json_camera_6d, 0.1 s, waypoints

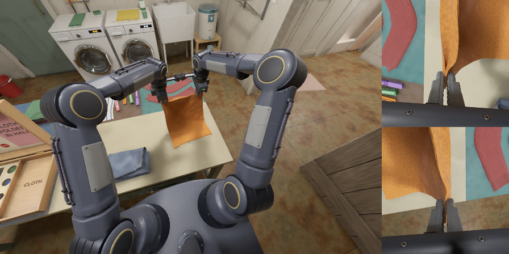R 38 -186 763, -6 39 92, -28 -89 36, 4. L -148 -140 732, -6 38 92, 27 89 -36, 5. Base. Head -16 56. Camera 1556, 0 -56 -83
{"right": {"position": [0.038, -0.186, 0.763], "rotation": [-0.958, 0.238, -0.160, -0.281, -0.890, 0.358], "gripper": 0.004}, "left": {"position": [-0.148, -0.140, 0.732], "rotation": [0.961, -0.230, 0.154, 0.271, 0.894, -0.355], "gripper": 0.005}, "base": [0.000, 0.000, 0.000], "head": [-0.282, 0.971]}

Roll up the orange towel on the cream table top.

{"right": {"position": [0.031, -0.215, 0.737], "rotation": [-0.958, 0.239, -0.160, -0.281, -0.891, 0.355], "gripper": 0.000}, "left": {"position": [-0.159, -0.168, 0.707], "rotation": [0.960, -0.231, 0.157, 0.273, 0.894, -0.356], "gripper": 0.003}, "base": [0.000, 0.000, 0.000], "head": [-0.282, 0.971]}
